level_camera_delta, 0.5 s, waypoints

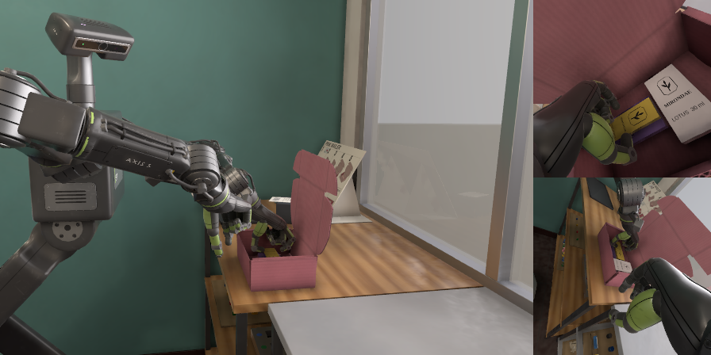R -81 291 867, 6 99 16, 31 -17 94, 18, tips 15 24 124, 15 70 125, 6 44 75, -10 40 66, -21 39 59. L 23 413 1163, 0 100 0, -98 0 -20, 26, tips 17 -18 107, 17 -75 107, 6 -43 74, -10 -40 66, -21 -39 59. Base. Camera 444, 0 17 98, 100 -2 0

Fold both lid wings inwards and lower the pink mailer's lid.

R500500499500500500499t500500500i500500500m500500500l500500500 L491396548482490491499t500500500i500500500m500500500r500500499l500500500 B500500500
